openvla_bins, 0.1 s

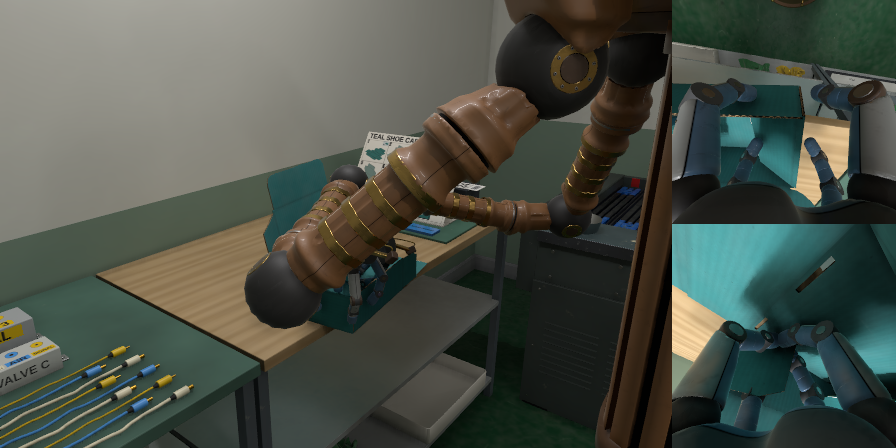R 39 149 1469, -42 77 48, -55 20 -81, 3, tips 0 -18 172, 11 -11 169, 0 4 174, -9 -5 178. L 20 175 1253, -3 91 41, 23 41 -88, 107, tips 0 63 179, 63 -1 179, 0 -64 179, -63 0 179. Base. Camera 642, -1 -94 -33

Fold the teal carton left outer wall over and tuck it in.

128 128 128 128 128 128 0 128 128 128 128 128 128 128 128 128 128 128 128 125 132 125 125 128 128 142 128 128 128 128 128 128 128 128 127 128 128 128 128 128 128
